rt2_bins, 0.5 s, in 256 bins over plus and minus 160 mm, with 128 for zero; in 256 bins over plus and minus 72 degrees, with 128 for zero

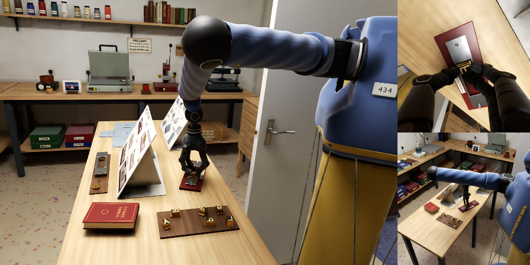R 207 -683 49, -4 5 -100, -14 -99 -4, 14, tips 0 -19 176, 15 24 179, -15 12 175. Base. Camera 1184 -284 624, -87 -35 -35, -39 92 6

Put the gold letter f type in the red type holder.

0 129 130 124 116 124 128 254 128 128 128 128 128 128 128 128 128 128 128 128
